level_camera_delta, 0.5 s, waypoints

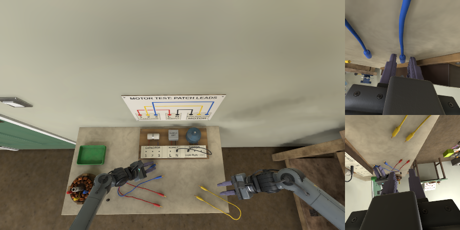R 231 819 -50, -70 70 -16, 22 0 -97, 26. L -119 968 59, 65 70 28, -39 0 92, 25. Base. Head 0 69. Camera 1806, 0 93 36, 100 0 0

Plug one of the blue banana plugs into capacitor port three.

R500500500 L501501500500500500475 B500500500 E500500
